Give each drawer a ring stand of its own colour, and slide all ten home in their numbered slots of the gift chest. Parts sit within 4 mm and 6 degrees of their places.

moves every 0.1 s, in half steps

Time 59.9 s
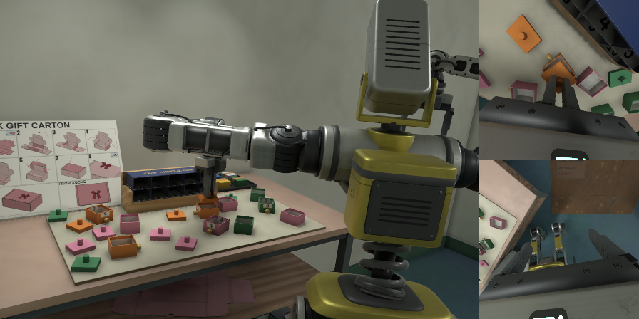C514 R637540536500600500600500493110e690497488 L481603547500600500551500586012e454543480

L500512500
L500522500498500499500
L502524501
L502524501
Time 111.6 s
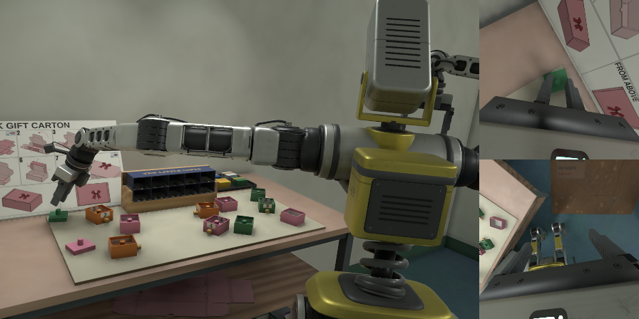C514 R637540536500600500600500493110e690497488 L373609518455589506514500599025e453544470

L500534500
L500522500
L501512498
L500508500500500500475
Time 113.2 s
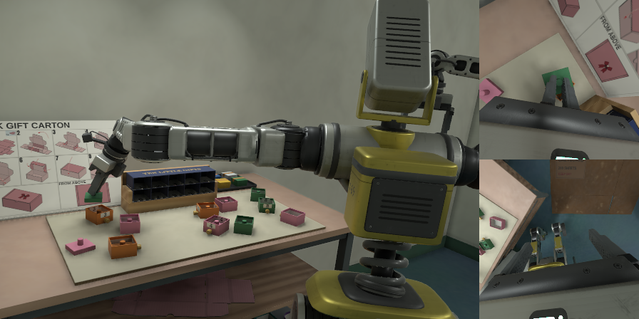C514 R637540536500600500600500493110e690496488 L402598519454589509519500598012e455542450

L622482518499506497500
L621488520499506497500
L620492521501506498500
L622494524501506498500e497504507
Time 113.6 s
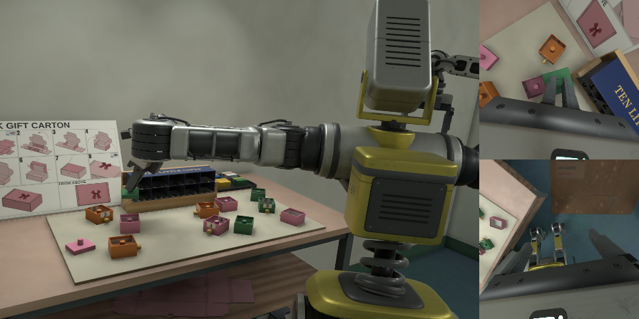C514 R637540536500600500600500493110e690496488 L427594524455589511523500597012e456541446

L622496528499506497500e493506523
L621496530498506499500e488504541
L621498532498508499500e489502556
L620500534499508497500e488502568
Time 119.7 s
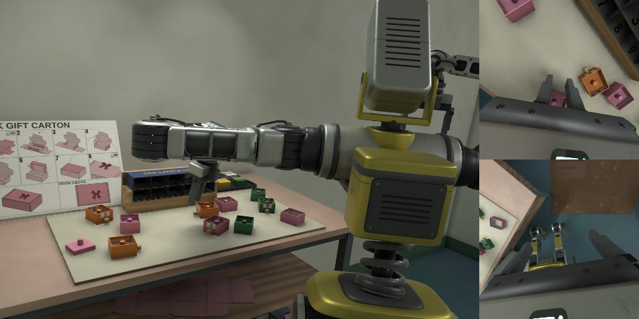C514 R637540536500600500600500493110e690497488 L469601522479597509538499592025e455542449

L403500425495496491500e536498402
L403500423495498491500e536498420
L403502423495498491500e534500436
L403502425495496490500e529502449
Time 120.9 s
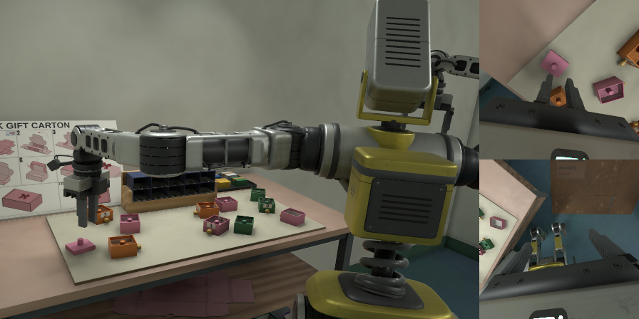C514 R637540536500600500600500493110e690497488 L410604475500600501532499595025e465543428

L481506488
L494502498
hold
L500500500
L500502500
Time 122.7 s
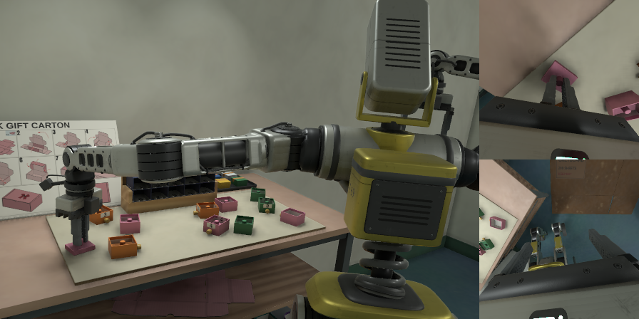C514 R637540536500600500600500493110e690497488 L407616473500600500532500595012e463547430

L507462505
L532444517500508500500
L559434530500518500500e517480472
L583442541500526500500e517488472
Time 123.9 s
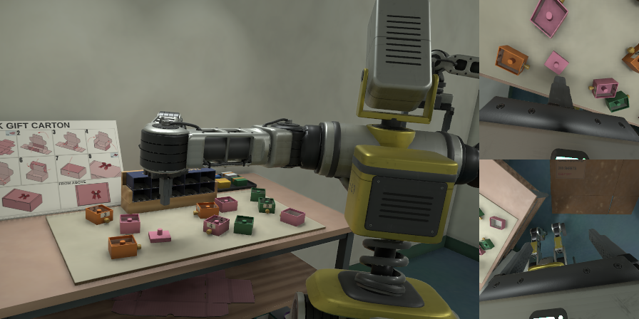C514 R637540536500600500600500493110e690496488 L457595499499600500574500567000e465540427

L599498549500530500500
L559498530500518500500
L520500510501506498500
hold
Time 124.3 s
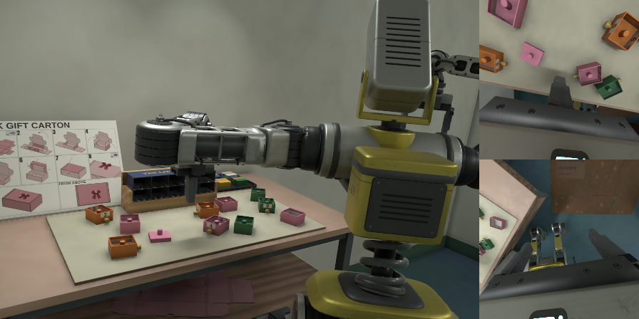C514 R637540536500600500600500493110e690496488 L471595506499600500583501556000e461540435

L498500499500500500525
L484506492499498502500
L464514482500494500500
L437526469501488498500
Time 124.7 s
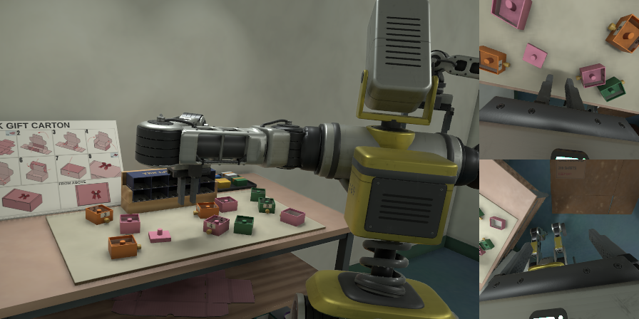C514 R637540536500600500600500493110e690496488 L467596504499600500582501557025e462539432

L417536459501482498500e522502466
L428540465500484500500e516504476
L455536478500490500500e508508486
L480522490e502506494
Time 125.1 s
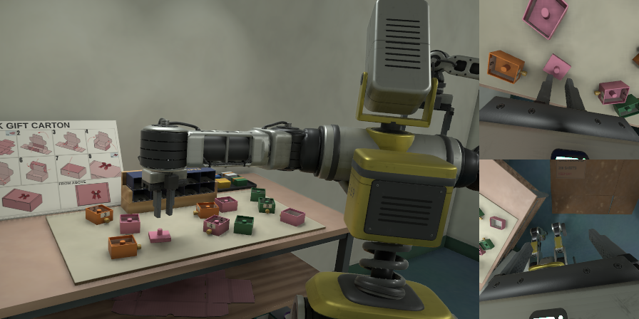C514 R637540536500600500600500493110e690497488 L453604497500600500575500566025e465540427

L494508498500498500500e501498498
hold
hold
hold
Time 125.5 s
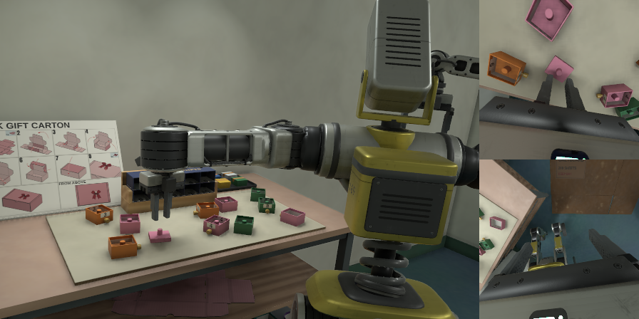C514 R637540536500600500600500493110e690496488 L452605497500600500575500566025e465540426

hold
L500514500
L500528500
L500538500
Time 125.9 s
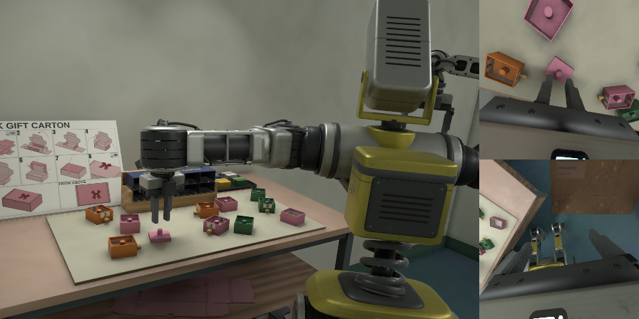C514 R637540536500600500600500493110e690496488 L452608497500600500575500566025e465540427

L500542500
L500534500
L500522500e498508499
L500512500
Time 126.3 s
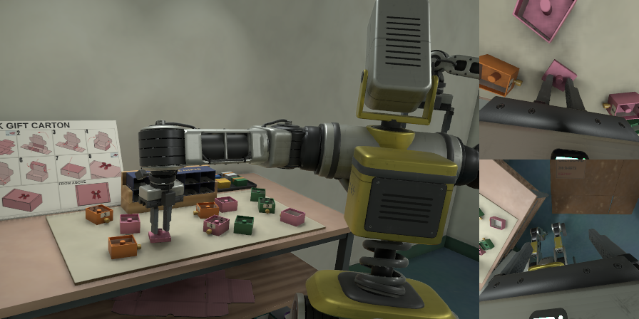C514 R637540536500600500600500493110e690496488 L453615497500600500575500566025e464541428

L498506499
hold
hold
L502500501500500500475
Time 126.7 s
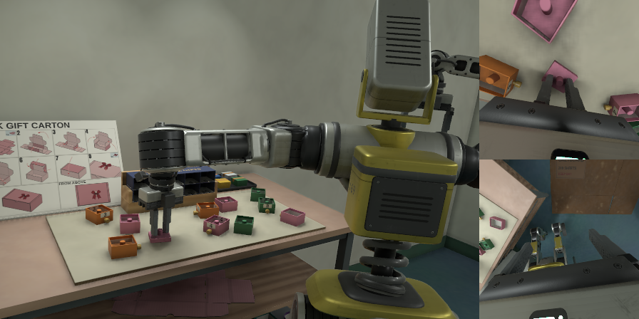C514 R637540536500600500600500493110e690496488 L452616497500600500575500566025e464541428

hold
hold
hold
L500498500
L502484501
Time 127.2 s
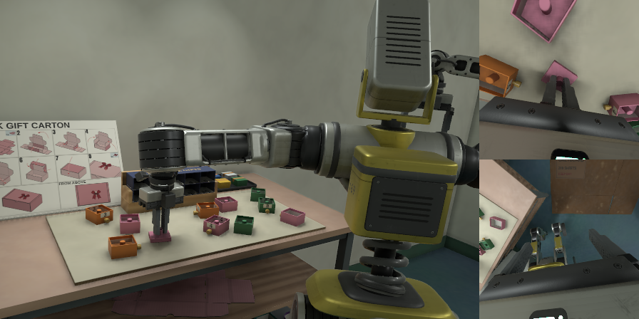C514 R637540536500600500600500493110e690496488 L453615497500600500575500566012e464541428

L509468506500502500500
L534462518500510500500
L563464531500518500500e490500520
L586470542500526500500e481504533
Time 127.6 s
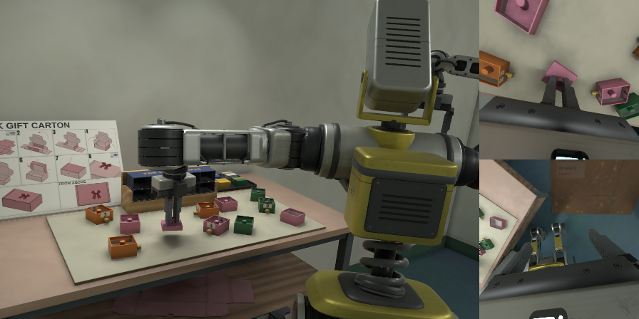C514 R637540536500600500600500493110e690497488 L462608502500600500581500559012e463540430

L597476549500530500500e473506552
L600482552500530500500e467506573
L601488550500528500500
L602490553501530498500
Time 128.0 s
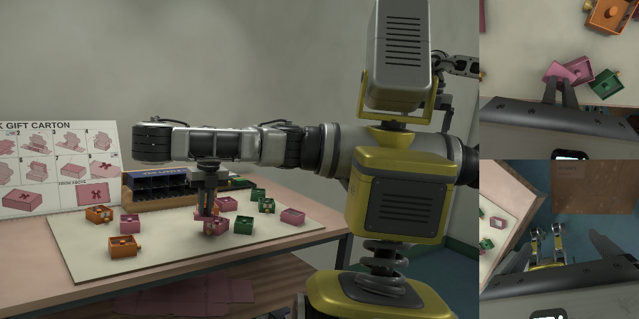C514 R637540536500600500600500493110e690496488 L484604513499600500592501540012e457541444

L602492551501530498500
L602492551501530498500
L601492550500530500500
L601494550500530500500
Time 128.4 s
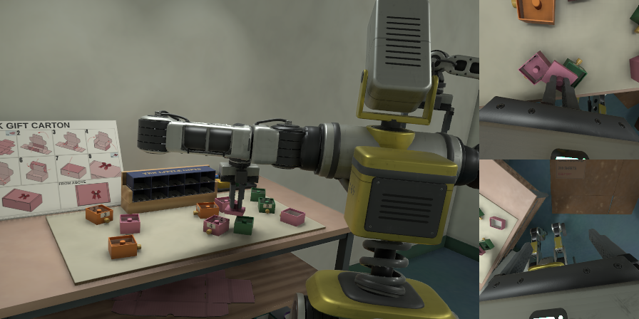C514 R637540536500600500600500493110e690496488 L506602524499600500598501518012e453542471

L602496553501530498500
L602498553501530498500
L602498551500530500500e553500634
L602498551500530500500e565498624
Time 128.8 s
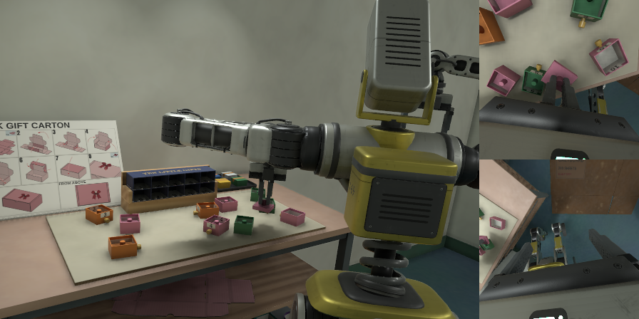C514 R637540536500600500600500493110e690496488 L528602535499600500600501495012e461543501

L602498551501530498500e573498610
L597502549501528498500e577500595
L588504545501526498500
L565506532501520498500
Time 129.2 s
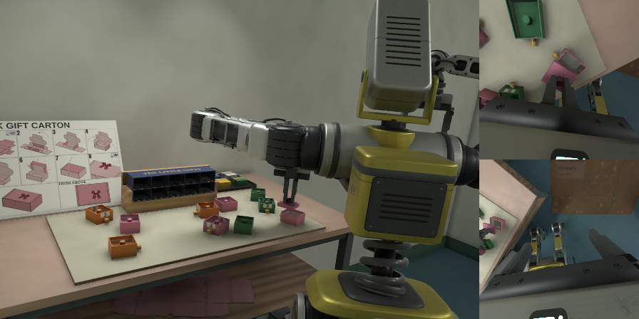C514 R637540536500600500600500493110e690496488 L547602545500600500597500475012e477543523

L541506521501512498500
L518504509
L506500502500502500500
hold
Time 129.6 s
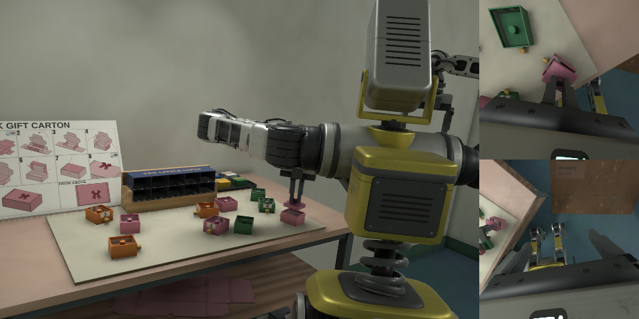C514 R637540536500600500600500493110e690496488 L551603547500600500596500472012e482544527

hold
L498512499
L498522499
L500526500
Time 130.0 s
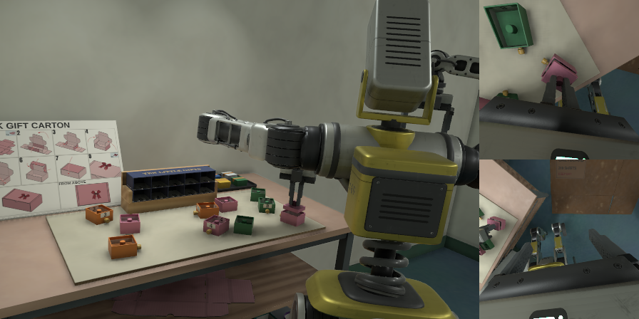C514 R637540536500600500600500493110e690496488 L551606547500600500596500472012e482545527

L500524500
L500530500
L500536500
L500532500
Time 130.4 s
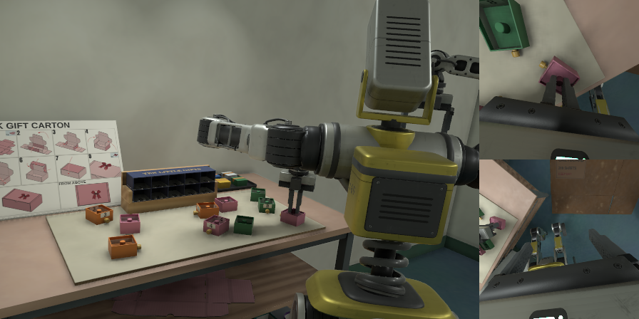C514 R637540536500600500600500493110e690496488 L551613547500600499596500472012e482548527

L500524500
L500514500
L500508500500500500510
L500502500500500500508
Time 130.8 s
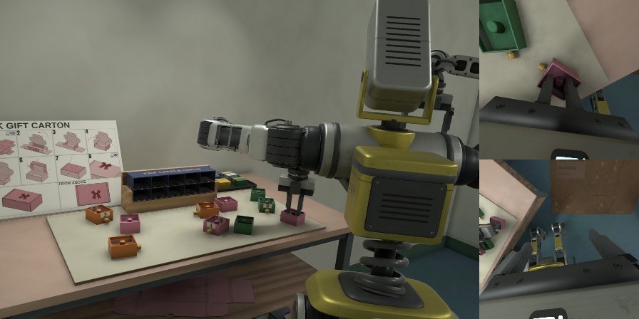C514 R637540536500600500600500493110e690496488 L551615547500600500596500472022e482550527

hold
hold
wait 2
L500480500
L495460502503498499500
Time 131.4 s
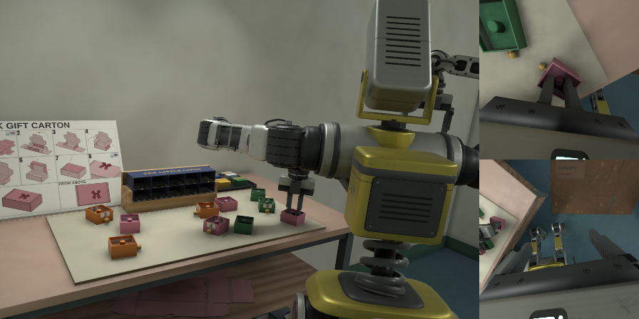C514 R637540536500600500600500493110e690496488 L551614547500600500596500472020e482549527

L472454517517486496500
L446460535533474493500
L423474547546466492500
L418490550550464494505
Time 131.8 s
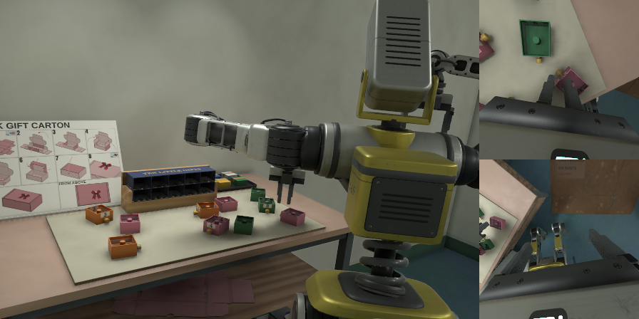C514 R637540536500600500600500493110e690496488 L540605554502598522599500488020e472546517

L438506538537472498500
L463514522523484501500
L485512511
hold
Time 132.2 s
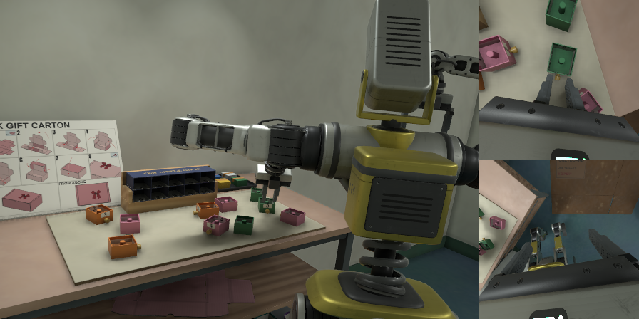C514 R637540536500600500600500493110e690496488 L531607559499591541600500502025e466547509

L500500500500500500500
hold
L500500500
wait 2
L500514500
L500528500
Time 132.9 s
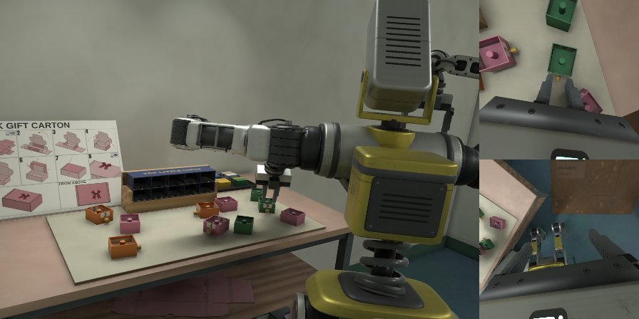C514 R637540536500600500600500493110e690496488 L531608559499591541600500502025e466548509

L500540500
L500542500
L500534500e501508503
L500522500e503504503
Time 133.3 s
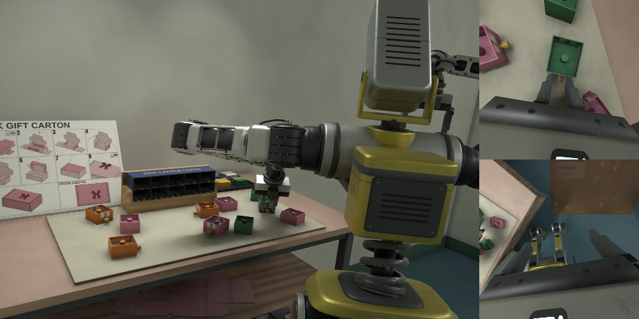C514 R637540536500600500600500493110e690496488 L531617559499591540600500502025e467551510

L500512500e501498503
L500506500e500502500
L500502500e500502500
hold
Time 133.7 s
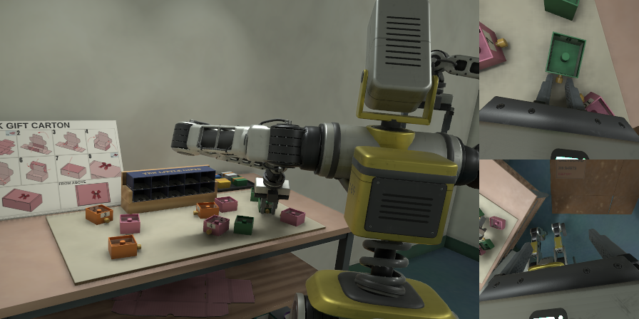C514 R637540536500600500600500493110e690496488 L531618559499591541600500502025e467551510

hold
L500500500500500500475
hold
hold
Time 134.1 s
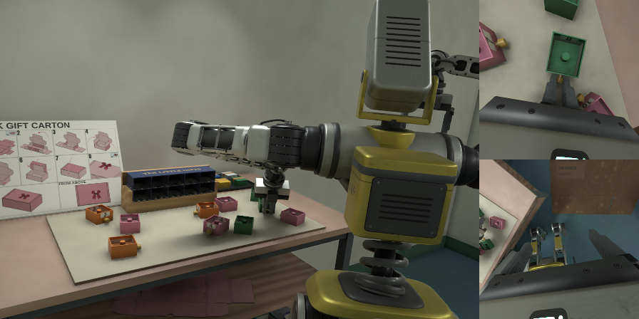C514 R637540536500600500600500493110e690496488 L531618559499591541600500502012e467551510

hold
L500498500
L498482499
L494464498500498500500
L470444488500492500500
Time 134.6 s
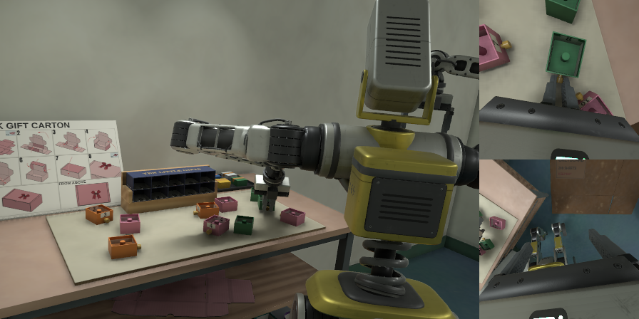C514 R637540536500600500600500493110e690496488 L530614559499591541600500503012e466549510

L443436476500484500500
L419444466500478500500
L406460461500476500500
L399474461500474500500
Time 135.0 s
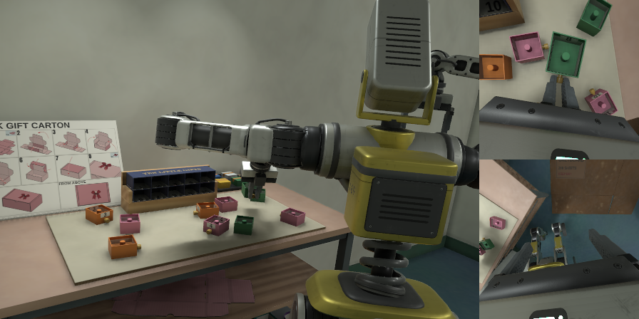C514 R637540536500600500600500493110e690496488 L515603552493591540599500517012e457544493

L398484460500472500500
L396494459500472500500
L394500463499474502500
L393506467499474502500e497496404
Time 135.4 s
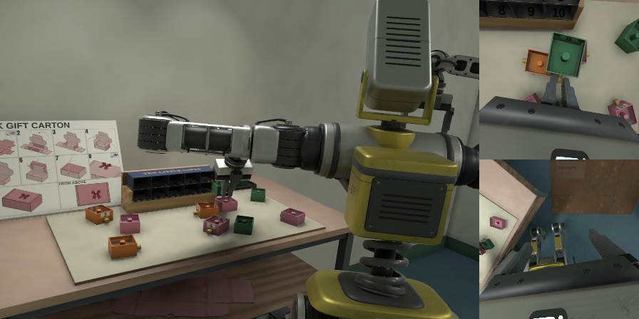C514 R637540536500600500600500493110e690496488 L492601544485591538593500537012e453542469

L394512469500474500500e504498413
L398518475500474500500e507498434
L407524485500478500500e507496455
L434524498499486502500
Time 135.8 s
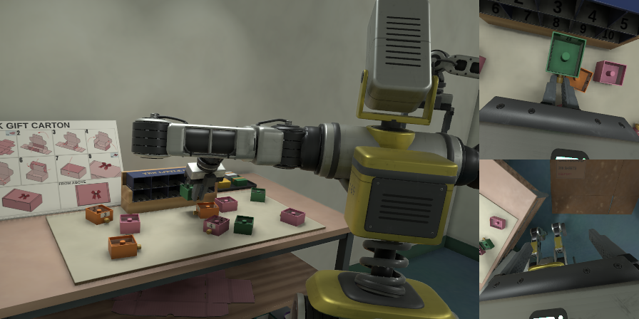C514 R637540536500600500600500493110e690496488 L470605538479591535585500553012e454541454

L464518505499494502500
L484510507
hold
hold
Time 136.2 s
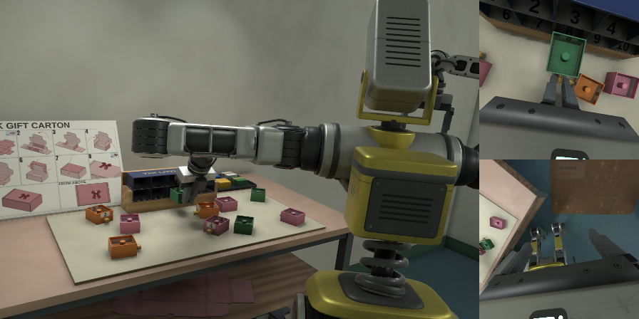C514 R637540536500600500600500493110e690496488 L465607539477591534583500555012e454541454

hold
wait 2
L499500504
L494500509500498500500
L494500510
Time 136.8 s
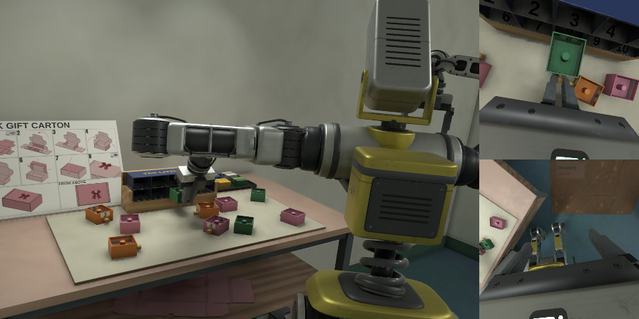C514 R637540536500600500600500493110e690496488 L465607540477591533583500556012e454541455

L494498510
L494498509
L494500509
L495500507
